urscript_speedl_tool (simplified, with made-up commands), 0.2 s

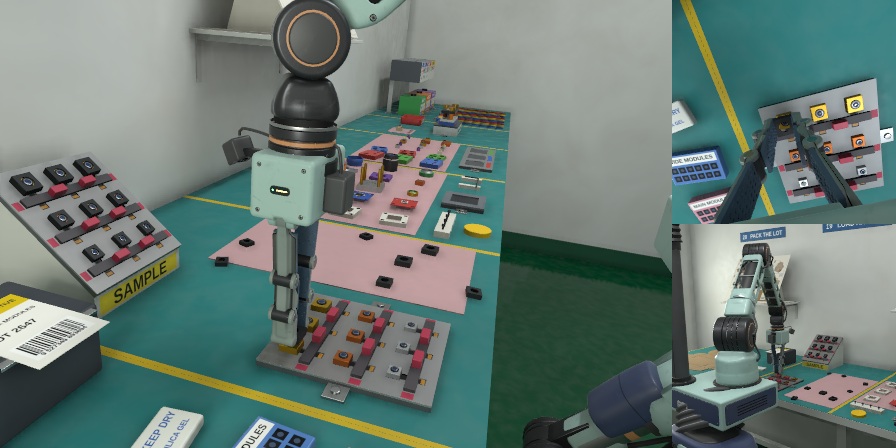R -26 286 481, -1 100 -1, 31 1 95, 22. Base. Camera 330, 3 34 94, 100 -8 0

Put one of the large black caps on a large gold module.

speedl(in_tool([0.002, -0.002, 0.002, 0.00, 0.00, 0.00]), a=5)
rq_move(232)
set_base([0.000, 0.000, 0.00])
